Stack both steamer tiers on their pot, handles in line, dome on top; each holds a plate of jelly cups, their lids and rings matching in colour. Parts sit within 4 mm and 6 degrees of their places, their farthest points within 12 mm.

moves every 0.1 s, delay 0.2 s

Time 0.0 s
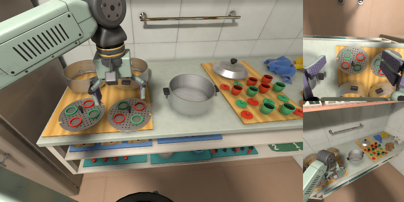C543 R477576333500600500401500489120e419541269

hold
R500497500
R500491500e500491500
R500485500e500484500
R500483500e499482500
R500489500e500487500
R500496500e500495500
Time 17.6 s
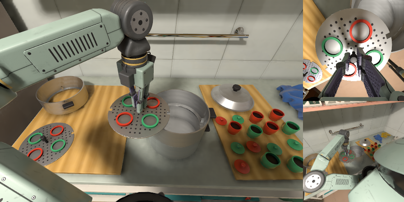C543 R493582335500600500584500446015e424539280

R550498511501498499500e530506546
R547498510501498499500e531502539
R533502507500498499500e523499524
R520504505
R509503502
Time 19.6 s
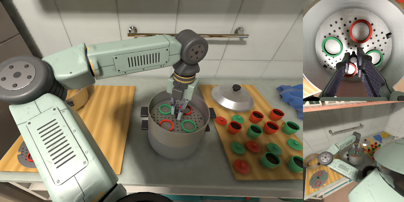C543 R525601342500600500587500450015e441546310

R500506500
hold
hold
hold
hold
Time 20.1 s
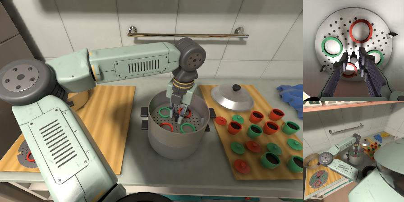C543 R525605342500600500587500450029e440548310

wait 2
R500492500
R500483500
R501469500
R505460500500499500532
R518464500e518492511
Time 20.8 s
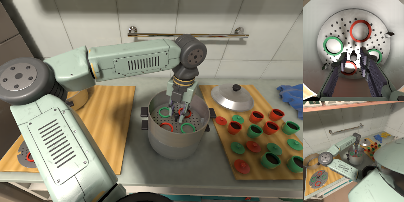C543 R525602342500600500587500450032e441546310

R532474501500499500500e528500523
R544486502500498500500e538498527
R551494502500497500500
R553499502e546493523
R553501502501498500500e547506526
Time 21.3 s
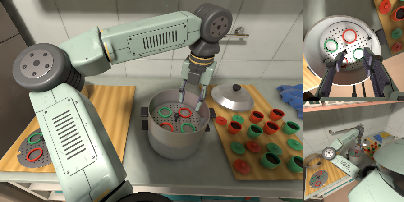C543 R537586342500600500588500452053e452541316

R554503502501498500500e549509524
R553505501500497499500e549505517
R552509501500497499500
R551513502
R550517502501498499500
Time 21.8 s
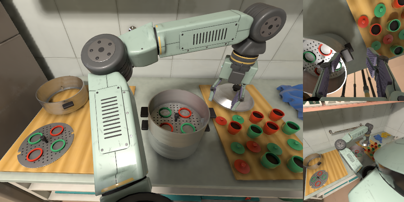C543 R566586343499600500590500456064e479542328

R550521502500497499500
R548522502
R548522502501498499500
R549523502501497499500
R548523502
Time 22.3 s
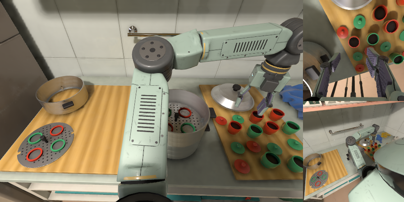C543 R593595344499600499592500460064e504545332

R547522502501498499500
R547523502501497499500
R545525502
R540527502500498499500
R527524502
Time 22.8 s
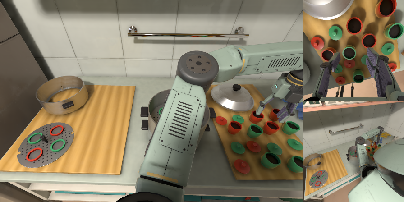C543 R619607345500600500594500465064e531553329

R513518502
R503510502
hold
hold
hold
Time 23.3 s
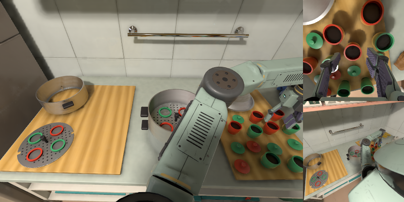C543 R631618345500600499594500466064e543560324

R500506500
R499513500
R499520500
R499522501
R499518500
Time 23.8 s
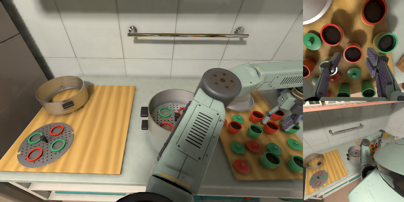C543 R631622345500600500594500466064e543562325

R499513500500500500480
R500507500
R500503500
R500501500
hold
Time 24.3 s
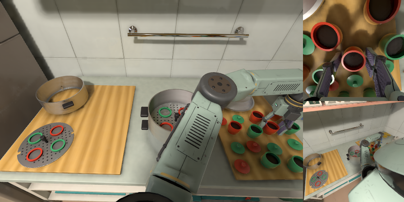C543 R631629345500600500594500466053e542566326

hold
R500493500500500500494
R500483500
R497468501
R490459500500502500500
R478459501500504500500
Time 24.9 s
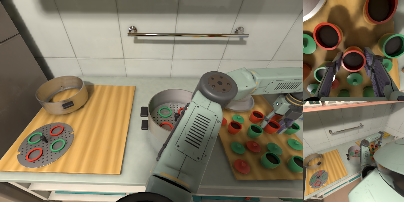C543 R631626345500600500594500466049e542564326

R466463502500505501500
R456470503500507501500
R453475504499508500500
R452477504499508500500
R452478503499508501500
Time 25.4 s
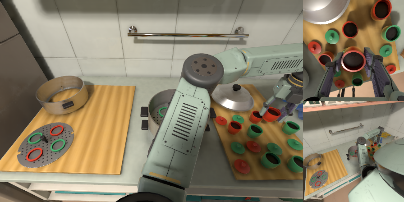C543 R617606346500600501591500459049e528553329

R451477503500508501500
R453478503499507501500
R452477504499508501500e457493499
R452478503499508501500e458495498
R452479503500508501500
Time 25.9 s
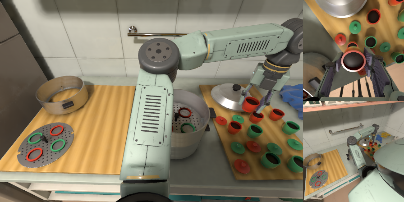C543 R591594348501600501584500446049e503545332

R451481504500508501500
R449485504499508500500
R448490504499508500500
R447495504499507501500
R449499503499507501500
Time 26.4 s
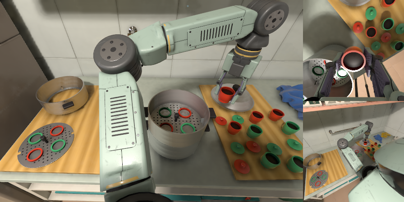C543 R565584350501600500575500434049e479543329

R452508503500507500500
R457517503500507500500
R472529503
R487537502
R497532500500501501500
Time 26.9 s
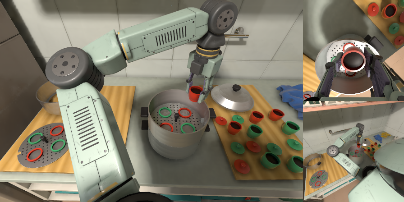C543 R539586352501600500566500425049e456548322

R499521500e498513503
R500509500
hold
R501500500
hold
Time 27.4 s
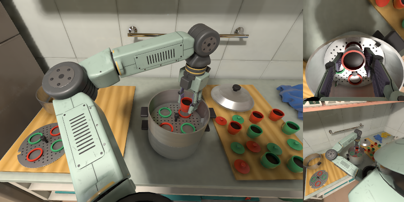C543 R535600352500600500564500424049e452556322

hold
R500505500
R500510499
R500512499
R500510500500500500514
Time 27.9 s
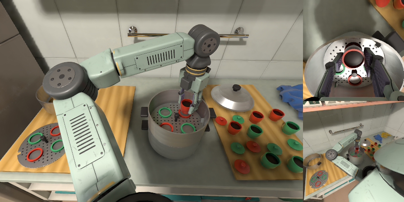C543 R536601352500600500564500424049e452556323

R500506500
hold
hold
hold
hold
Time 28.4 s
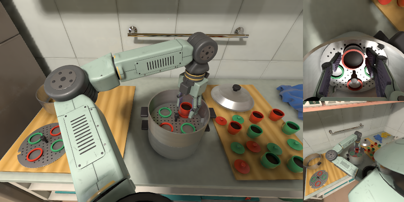C543 R536605352500600500564500424063e451558323

R500491500
R501481500
R503467500
R507459499
R522464497500501500500
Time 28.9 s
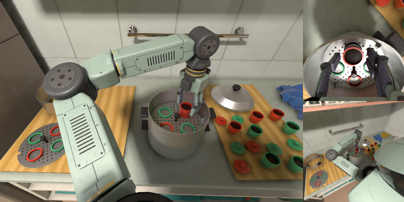C543 R536600352500600500564500424063e452556323

R538476496500503500500
R549489495500504500500
R553497494500504500500
R555502494500504500500
R556506494500504500500
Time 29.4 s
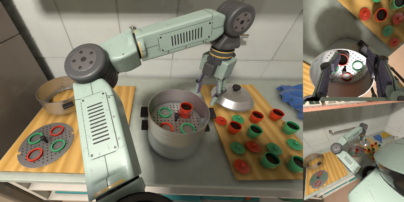C543 R553586350500600500561500421063e466547326

R551515495500504500500
R544525496500504499500
R536537496501504499500e529520510
R531545497501504499500
R526549498500504499500
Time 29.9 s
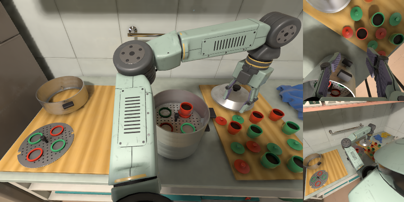C543 R580593347499600499555500417063e491547333

R521547498500503499500
R514538498
R507526499
R502512500
hold
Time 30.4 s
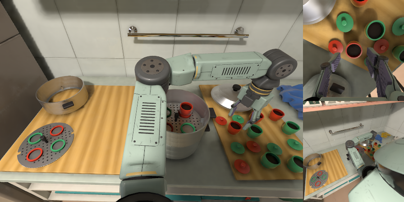C543 R591616346500600500551500414063e501559336

R500500500
R500500500
R500501500500501500500
R499506500
R499512500
R499518500
